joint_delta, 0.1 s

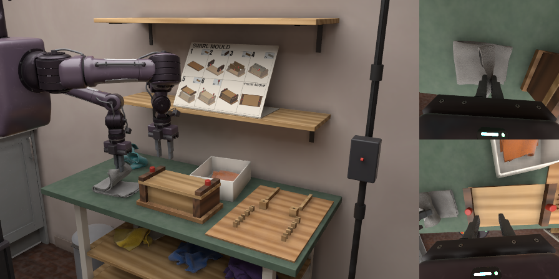R joints 92 56 -108 99 -71 -4 -48, 491 -290 1067, 7 0 -100, 0 -100 0, 43. L joints 73 -3 -102 58 -70 -8 -27, 490 -55 964, 0 -3 -100, 5 -100 3, 9. Torso joints 932. Base. Camera -702 -1145 1588, 84 46 -30, 48 -88 0

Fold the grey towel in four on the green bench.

L478445480415522509472496 B500500500
